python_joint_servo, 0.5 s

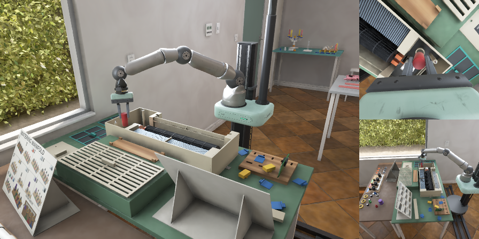R joints 35 57 6 48 5 72 -78, 652 -351 162, 12 13 -98, 70 -71 -1, 30. Torso joints 498. Base. Camera 1524 642 688, -74 -54 -40, -58 82 -2
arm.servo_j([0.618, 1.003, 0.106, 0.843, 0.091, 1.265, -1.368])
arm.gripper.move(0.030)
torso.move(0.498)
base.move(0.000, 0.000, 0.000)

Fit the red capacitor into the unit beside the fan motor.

arm.servo_j([0.623, 1.043, 0.108, 0.887, 0.089, 1.178, -1.382])
arm.gripper.move(0.020)
